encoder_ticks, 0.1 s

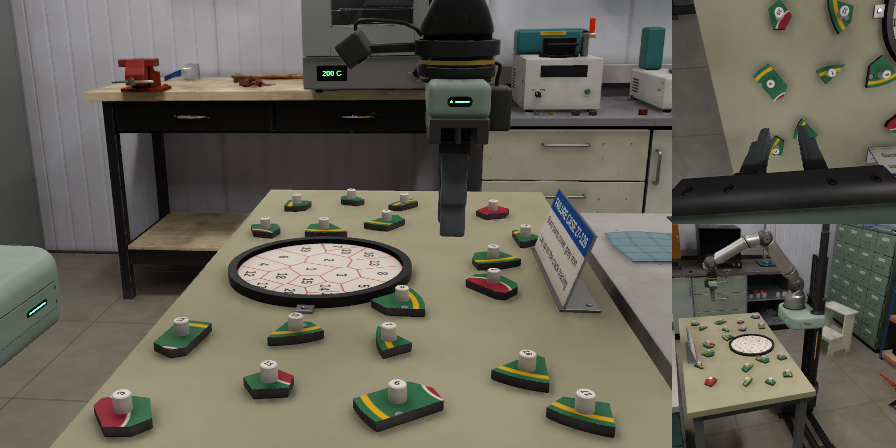R joints -4 32 -2 87 1 61 0, 602 27 181, -1 0 -100, -4 100 0, 32. Torso joints 513. Base. Camera 585 -591 354, -13 95 -28, 99 13 -2
2004,2409,2029,3042,2060,2746,2047,32,513,0,0,2048

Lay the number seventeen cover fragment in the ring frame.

2017,2490,2032,2965,2061,2737,2025,32,513,0,0,2048
